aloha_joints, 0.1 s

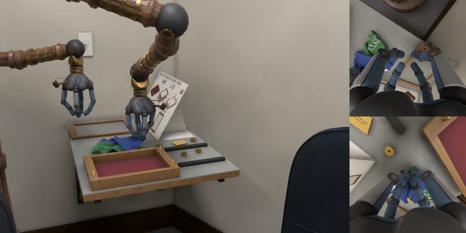R joints 79 75 -128 110 59 -62 -84, 478 -438 64, 0 -1 -100, -62 78 -1, 0, tips 0 -6 179, 13 5 180, 2 14 177, -11 1 180. L joints 12 44 -87 103 45 -101 17, 462 -145 149, 0 0 -100, -38 92 0, 33, tips 0 26 179, 25 0 179, 0 -26 179, -26 0 179. Torso joints 504. Base. Camera -886 -980 587, 92 26 -29, 28 -96 1
[0.204, 0.762, -1.513, 1.794, 0.778, -1.771, 0.300, 0.17, 0.000, 0.026, 0.179, 0.025, 0.000, 0.179, 0.000, -0.026, 0.179, -0.026, 0.000, 0.179, 1.378, 1.314, -2.238, 1.919, 1.029, -1.075, -1.471, 0.00, 0.000, -0.006, 0.179, 0.013, 0.005, 0.180, 0.002, 0.014, 0.177, -0.011, 0.001, 0.180, 0.504, 0.000, 0.000, 0.000]

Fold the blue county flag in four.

[0.204, 0.762, -1.513, 1.794, 0.778, -1.771, 0.300, 0.17, 0.000, 0.026, 0.179, 0.026, 0.001, 0.179, 0.000, -0.026, 0.179, -0.026, 0.000, 0.179, 1.383, 1.338, -2.222, 1.949, 1.051, -1.090, -1.470, 0.00, 0.000, 0.018, 0.163, -0.021, 0.000, 0.155, 0.000, -0.016, 0.157, 0.024, 0.000, 0.154, 0.504, 0.000, 0.000, 0.000]
